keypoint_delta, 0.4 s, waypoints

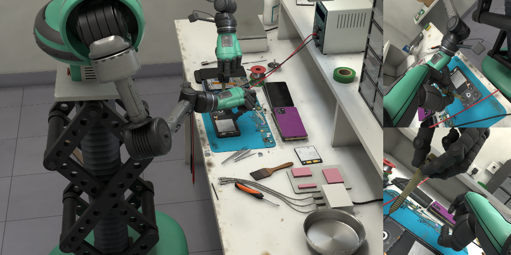R 163 1072 1591, 59 79 19, 75 -62 25, 16, tips 17 25 106, 17 68 107, 6 44 74, -10 41 66, -21 39 60. L 89 997 1671, 3 100 1, -2 -1 100, 5, tips 15 -36 124, 24 -56 125, 6 -58 125, -10 -42 58, -21 -41 52. Base. Camera 1888, -1 58 81, 100 1 0

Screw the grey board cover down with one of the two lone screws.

R500500500t500500501i500500500m500500500r500500500l500500500 L500500500500500495500500505t500494498i499503499m500503499r499499499l501500500 B500500500
